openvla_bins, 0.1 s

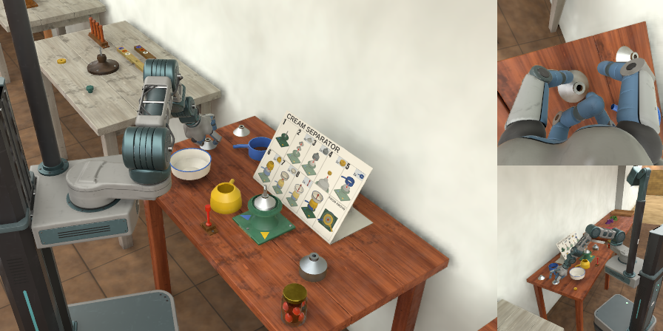R -153 -98 2200, 27 38 89, 88 27 -38, 39, tips 0 -29 158, 52 0 157, 0 29 158, 23 0 98. Base. Camera 1216, 0 -82 -58

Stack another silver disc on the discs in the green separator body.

128 128 128 128 128 128 37 128 129 128 128 128 128 128 126 129 128 128 128 128 128 128
